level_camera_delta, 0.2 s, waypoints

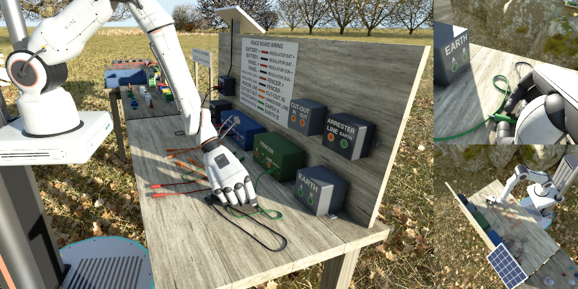R 101 495 670, 40 91 12, 29 0 -96, 9, tips 25 45 155, 25 88 157, 9 62 104, -14 58 94, -31 56 84. Base. Camera 495, 0 42 91, 100 0 0

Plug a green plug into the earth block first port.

R486502494500500500499t500500500i500499500m500500501r500500500l500500500 B500500500
